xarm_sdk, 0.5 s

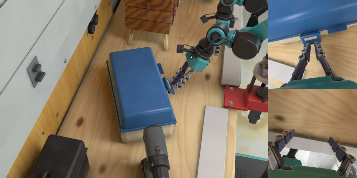R 485 -179 62, 0 0 -100, 0 -100 0, 116. L 626 115 92, 45 21 -87, 42 -91 0, 15. Camera 577 949 1004, 17 -64 -75, -97 -24 -2
right.set_servo_cartesian([485.5, -178.8, 62.0, -180.0, 0.1, 0.0])
right.set_gripper_position(850)
left.set_servo_cartesian([626.4, 115.2, 92.1, -179.9, -30.1, 24.7])
left.set_gripper_position(108)

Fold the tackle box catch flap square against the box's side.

right.set_servo_cartesian([485.3, -178.4, 62.1, -180.0, 0.1, 0.0])
left.set_servo_cartesian([639.8, 121.4, 75.3, -179.8, -29.9, 24.7])
